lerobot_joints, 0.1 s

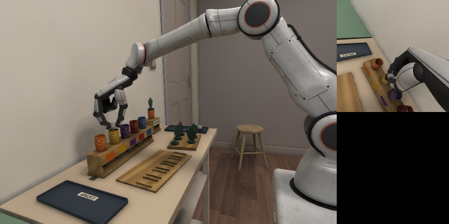R joints 3 26 78 13 57 -66, 755 61 925, 0 -1 -100, 83 56 -1, 16, tips 22 47 176, 33 83 178, 9 85 178, -14 58 87, -30 57 78. Torso joints 356. Base. Camera 227 621 1103, 44 -88 -19, -90 -44 -4
{"j1.pos": 3.0, "j2.pos": 25.7, "j3.pos": 78.3, "j4.pos": 13.3, "j5.pos": 57.1, "j6.pos": -66.3, "grip.pos": 12, "thumb_x.pos": 21.5, "thumb_y.pos": 46.6, "thumb_z.pos": 176.2, "index_x.pos": 33.3, "index_y.pos": 83.1, "index_z.pos": 177.9, "middle_x.pos": 8.7, "middle_y.pos": 85.1, "middle_z.pos": 177.6, "ring_x.pos": -13.9, "ring_y.pos": 58.0, "ring_z.pos": 86.6, "little_x.pos": -30.4, "little_y.pos": 56.8, "little_z.pos": 78.4, "t1.pos": 356.4, "forward.pos": 0.0, "left.pos": 0.0, "turn_left.pos": 0.0}

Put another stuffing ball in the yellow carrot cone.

{"j1.pos": 3.1, "j2.pos": 25.7, "j3.pos": 78.3, "j4.pos": 13.5, "j5.pos": 57.1, "j6.pos": -66.5, "grip.pos": 10, "thumb_x.pos": 21.6, "thumb_y.pos": 48.7, "thumb_z.pos": 175.7, "index_x.pos": 33.0, "index_y.pos": 81.9, "index_z.pos": 177.6, "middle_x.pos": 8.7, "middle_y.pos": 84.1, "middle_z.pos": 177.2, "ring_x.pos": -14.0, "ring_y.pos": 57.9, "ring_z.pos": 86.3, "little_x.pos": -29.9, "little_y.pos": 56.8, "little_z.pos": 78.4, "t1.pos": 356.4, "forward.pos": 0.0, "left.pos": 0.0, "turn_left.pos": 0.0}
